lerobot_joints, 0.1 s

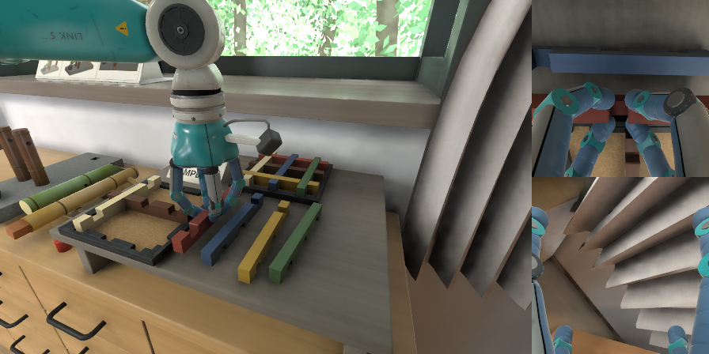R joints 8 -3 4 138 10 -88 81, 456 -246 180, 78 18 -59, 20 -98 -4, 126, tips 0 -73 123, 72 0 123, 0 72 123, -72 0 123. L joints 67 50 -66 110 -104 88 -69, 433 185 122, 1 -1 -100, -77 -64 0, 16, tips 0 14 122, 15 0 122, 0 -15 123, -16 0 122. Torso joints 316. Base. Camera 167 26 316, 86 26 -44, 29 -96 0
{"right_j1.pos": 7.9, "right_j2.pos": -2.6, "right_j3.pos": 4.0, "right_j4.pos": 138.3, "right_j5.pos": 9.9, "right_j6.pos": -88.4, "right_j7.pos": 81.5, "right_grip.pos": 100, "right_thumb_x.pos": 0.0, "right_thumb_y.pos": -72.6, "right_thumb_z.pos": 123.2, "right_index_x.pos": 72.4, "right_index_y.pos": 0.0, "right_index_z.pos": 123.3, "right_middle_x.pos": 0.0, "right_middle_y.pos": 72.4, "right_middle_z.pos": 123.3, "right_ring_x.pos": -72.4, "right_ring_y.pos": 0.0, "right_ring_z.pos": 123.3, "left_j1.pos": 67.1, "left_j2.pos": 50.4, "left_j3.pos": -66.2, "left_j4.pos": 109.6, "left_j5.pos": -104.3, "left_j6.pos": 87.7, "left_j7.pos": -68.9, "left_grip.pos": 13, "left_thumb_x.pos": 0.0, "left_thumb_y.pos": 14.5, "left_thumb_z.pos": 122.2, "left_index_x.pos": 15.3, "left_index_y.pos": 0.0, "left_index_z.pos": 122.3, "left_middle_x.pos": 0.0, "left_middle_y.pos": -15.2, "left_middle_z.pos": 122.6, "left_ring_x.pos": -15.6, "left_ring_y.pos": 0.0, "left_ring_z.pos": 122.3, "t1.pos": 316.4, "forward.pos": 0.0, "left.pos": 0.0, "turn_left.pos": 0.0}

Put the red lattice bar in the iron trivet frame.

{"right_j1.pos": 7.9, "right_j2.pos": -2.6, "right_j3.pos": 4.0, "right_j4.pos": 138.3, "right_j5.pos": 9.9, "right_j6.pos": -88.4, "right_j7.pos": 81.5, "right_grip.pos": 100, "right_thumb_x.pos": 0.0, "right_thumb_y.pos": -72.5, "right_thumb_z.pos": 123.2, "right_index_x.pos": 72.3, "right_index_y.pos": 0.0, "right_index_z.pos": 123.3, "right_middle_x.pos": 0.0, "right_middle_y.pos": 72.3, "right_middle_z.pos": 123.3, "right_ring_x.pos": -72.3, "right_ring_y.pos": 0.0, "right_ring_z.pos": 123.3, "left_j1.pos": 68.9, "left_j2.pos": 51.3, "left_j3.pos": -64.7, "left_j4.pos": 110.8, "left_j5.pos": -101.7, "left_j6.pos": 89.6, "left_j7.pos": -68.4, "left_grip.pos": 1, "left_thumb_x.pos": 0.0, "left_thumb_y.pos": -5.5, "left_thumb_z.pos": 110.2, "left_index_x.pos": -12.6, "left_index_y.pos": 0.0, "left_index_z.pos": 102.3, "left_middle_x.pos": 0.0, "left_middle_y.pos": 13.0, "left_middle_z.pos": 102.4, "left_ring_x.pos": 13.5, "left_ring_y.pos": 0.0, "left_ring_z.pos": 102.2, "t1.pos": 316.4, "forward.pos": 0.1, "left.pos": 0.0, "turn_left.pos": 0.0}
